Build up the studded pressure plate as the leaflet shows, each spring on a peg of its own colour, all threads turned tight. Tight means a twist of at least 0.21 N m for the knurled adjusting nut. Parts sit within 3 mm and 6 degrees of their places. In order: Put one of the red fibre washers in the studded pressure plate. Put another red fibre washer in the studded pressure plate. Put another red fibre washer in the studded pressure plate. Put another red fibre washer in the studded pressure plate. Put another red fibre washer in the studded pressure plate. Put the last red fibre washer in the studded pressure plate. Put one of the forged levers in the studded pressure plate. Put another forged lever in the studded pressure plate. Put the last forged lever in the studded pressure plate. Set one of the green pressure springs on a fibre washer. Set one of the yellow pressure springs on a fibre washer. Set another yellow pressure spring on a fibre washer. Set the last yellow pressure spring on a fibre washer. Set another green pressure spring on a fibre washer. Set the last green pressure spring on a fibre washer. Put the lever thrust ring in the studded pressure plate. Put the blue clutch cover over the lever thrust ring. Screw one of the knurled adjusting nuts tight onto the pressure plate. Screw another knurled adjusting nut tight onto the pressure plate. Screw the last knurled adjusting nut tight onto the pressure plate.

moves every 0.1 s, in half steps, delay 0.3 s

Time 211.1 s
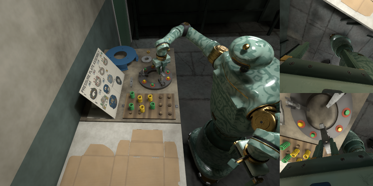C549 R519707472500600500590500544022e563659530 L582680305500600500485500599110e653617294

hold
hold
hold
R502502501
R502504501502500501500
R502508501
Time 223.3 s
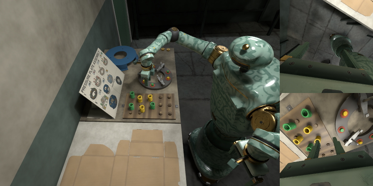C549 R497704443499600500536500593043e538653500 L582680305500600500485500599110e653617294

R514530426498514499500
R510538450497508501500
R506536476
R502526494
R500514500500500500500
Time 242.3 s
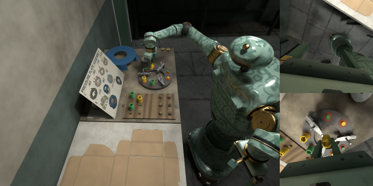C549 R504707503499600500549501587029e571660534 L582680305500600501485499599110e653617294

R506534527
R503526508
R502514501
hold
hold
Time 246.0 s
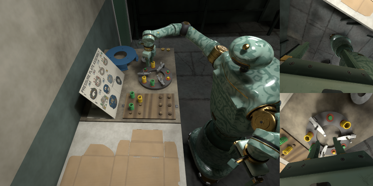C549 R498703490500600500549500587044e560656527 L582680305500600500485500599110e653617294

R469512400
R469510400
R469510400
R470510398
R471512401
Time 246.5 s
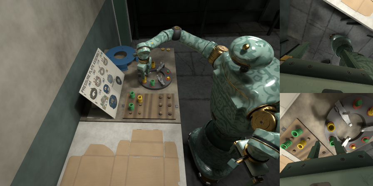C549 R490706462500600500550500587044e544656511 L582680305500600500485500599110e653617294

R471514405
R477524425
R485534448
R491534475
R496528494
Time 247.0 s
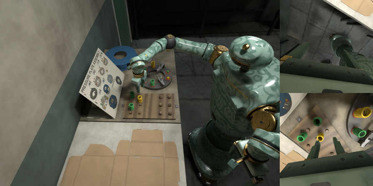C549 R482710436500600500549500587044e532658489 L582680305500600500485500599110e653617294

R499516502
hold
hold
hold
hold
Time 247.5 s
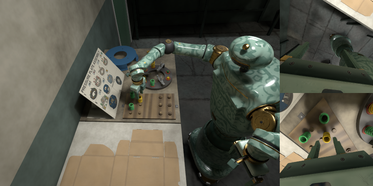C549 R481716433499600500549500587044e531661486 L582680305500600501485500599110e653617294

R502506501
R502516501
R502528501
R500534500
R500530500
R502520501
R502508501500500500500
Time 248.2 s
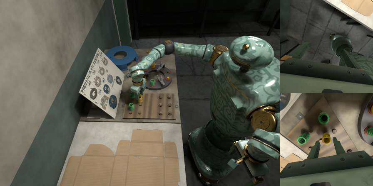C549 R481721433499600500549500587044e531665486 L582680305500600501485500599110e653617294

hold
R500500500500500500478
hold
hold
hold
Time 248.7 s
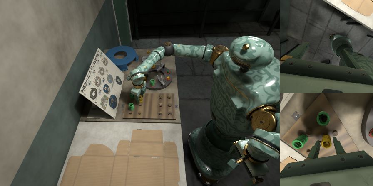C549 R481725433500600500549500587042e530666486 L582680305500600501485500599110e653617294

R502496501
R502488501
R500474500
R502456501
R508440506
R522428520
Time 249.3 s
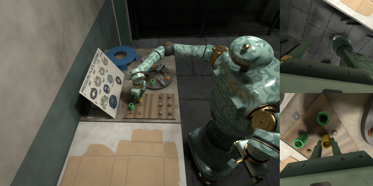C549 R481723433499600500549500587029e531665486 L582680305500600501485500599110e653617294

R536424533
R551432548
R563446557
R568460564
R573472568
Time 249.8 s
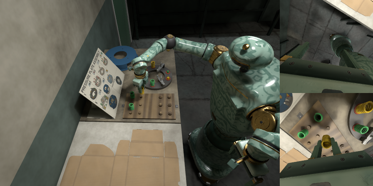C549 R488704440499600500549501587029e535655496 L582680305500600501485499599110e653617294

R575480569
R575486569
R575492569
R577498570
R577506570
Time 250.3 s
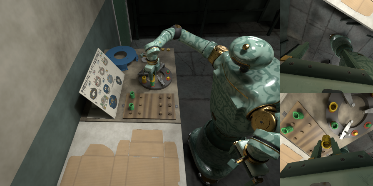C549 R508697458499600500549501587029e550653517 L582680305500600501485499599110e653617294

R573516568
R567534561
R558552553
R541564537
R523566518
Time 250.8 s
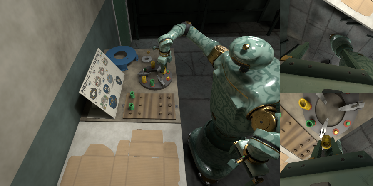C549 R527701476499600499549501587029e570659534 L582680305500600501485499599110e653617294

R510552507
R504532502
R502514501
hold
R500498500
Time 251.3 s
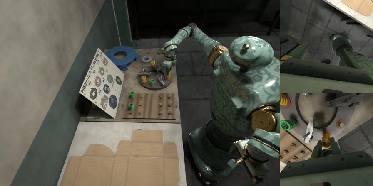C549 R533716481500600500549500587029e579665538 L582680305500600501485500599110e653617294

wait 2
R500502500
R500506500
R500508500
R501510498
R503512499
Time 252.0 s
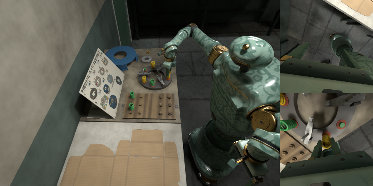C549 R533717481500600500549500587029e579666538 L582680305500600500485500599110e653617294

R502514501
R500514500
R500510500
R502506501
hold
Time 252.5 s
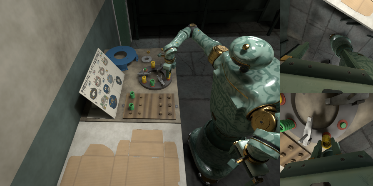C549 R533721481500600500549500587029e579666538 L582680305500600501485500599110e653617294

hold
hold
R500500500500500500511
hold
hold
R500498500
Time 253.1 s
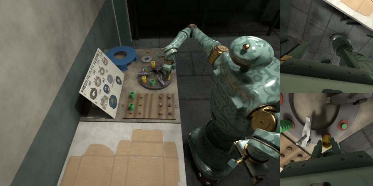C549 R534722481500600500549500587029e579667538 L582680305500600501485500599110e653617294

R500496500
R500486500
R500472500
R499450497
R494432493500500500503e485476494
